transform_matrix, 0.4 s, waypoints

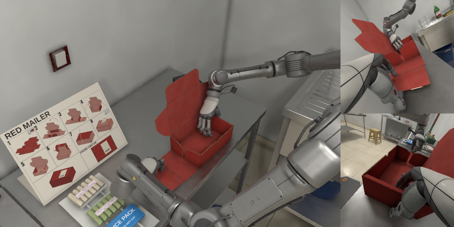R 567 -101 24, -30 -1 -95, 4 100 -3, 55, tips 13 15 134, 25 86 135, 6 87 135, -11 87 131. L 590 258 16, -2 -42 -91, -21 89 -40, 26, tips 15 -21 122, 17 -79 124, 7 -47 80, -11 -43 71. Base. Camera 68 854 1001, 48 -60 -64, -78 -62 1
right matrix: -0.953 0.041 -0.301 0.567 0.047 0.999 -0.013 -0.101 0.300 -0.027 -0.953 0.024; gripper: 0.055; thumb: 0.013 0.015 0.134; index: 0.025 0.086 0.135; middle: 0.006 0.087 0.135; ring: -0.011 0.087 0.131
left matrix: -0.977 -0.213 -0.023 0.590 -0.185 0.890 -0.417 0.258 0.109 -0.403 -0.909 0.016; gripper: 0.026; thumb: 0.015 -0.021 0.122; index: 0.017 -0.079 0.124; middle: 0.007 -0.047 0.080; ring: -0.011 -0.043 0.071
base: 0.000 0.000 0.000

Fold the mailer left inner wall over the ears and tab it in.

right matrix: -0.950 0.039 -0.310 0.566 0.050 0.998 -0.028 -0.102 0.308 -0.042 -0.950 0.019; ring: -0.012 0.089 0.132
left matrix: -0.977 -0.214 -0.022 0.590 -0.184 0.888 -0.421 0.247 0.110 -0.407 -0.907 0.049; gripper: 0.012; thumb: 0.016 -0.024 0.123; middle: 0.007 -0.047 0.081
